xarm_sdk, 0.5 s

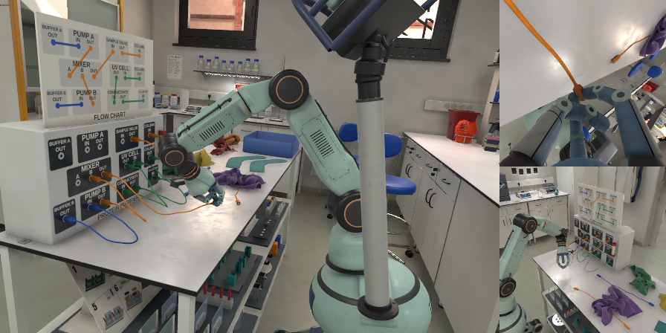R 375 2 71, -31 -61 -73, -33 -66 68, 17, tips 0 28 101, 6 4 139, -9 -10 138. Base. Camera 10 928 455, 27 -93 -25, -95 -29 8
arm.set_servo_cartesian([375.3, 1.9, 70.7, 137.2, 0.2, -26.6])
arm.set_gripper_position(101)
arm.move_thumb(0.0, 27.9, 101.4)
arm.move_index(6.5, 3.8, 139.0)
arm.move_middle(-9.4, -10.3, 138.0)
base.move(0.0, 0.0, 0.0)

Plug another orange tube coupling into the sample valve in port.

arm.set_servo_cartesian([365.9, 6.1, 12.5, 136.6, 0.1, -33.4])
arm.set_gripper_position(99)
arm.move_index(-10.8, -5.0, 125.7)
arm.move_middle(7.4, -4.4, 130.1)
base.move(-0.1, 0.0, 0.0)
